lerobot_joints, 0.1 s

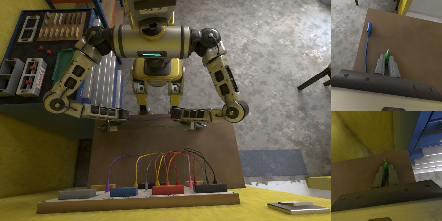R joints 77 34 -134 113 -127 96 0, 302 -309 16, 9 -71 -70, -99 -13 0, 12. L joints 76 26 -132 112 -119 98 9, 279 264 16, 4 71 -70, 100 -5 0, 12. Torso joints 450. Base. Camera 552 64 952, -36 -1 -93, -2 100 0
{"right_j1.pos": 77.3, "right_j2.pos": 34.0, "right_j3.pos": -134.2, "right_j4.pos": 113.1, "right_j5.pos": -127.4, "right_j6.pos": 96.0, "right_j7.pos": 0.0, "right_grip.pos": 11, "left_j1.pos": 75.6, "left_j2.pos": 25.6, "left_j3.pos": -132.5, "left_j4.pos": 112.2, "left_j5.pos": -118.7, "left_j6.pos": 98.3, "left_j7.pos": 9.4, "left_grip.pos": 11, "t1.pos": 450.4, "forward.pos": 0.0, "left.pos": 0.0, "turn_left.pos": 0.0}

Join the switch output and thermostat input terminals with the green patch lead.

{"right_j1.pos": 78.5, "right_j2.pos": 34.7, "right_j3.pos": -133.9, "right_j4.pos": 114.6, "right_j5.pos": -126.7, "right_j6.pos": 96.6, "right_j7.pos": -0.2, "right_grip.pos": 0, "left_j1.pos": 76.8, "left_j2.pos": 26.2, "left_j3.pos": -132.1, "left_j4.pos": 113.9, "left_j5.pos": -118.1, "left_j6.pos": 98.9, "left_j7.pos": 9.5, "left_grip.pos": 0, "t1.pos": 450.1, "forward.pos": 0.0, "left.pos": 0.0, "turn_left.pos": 0.0}
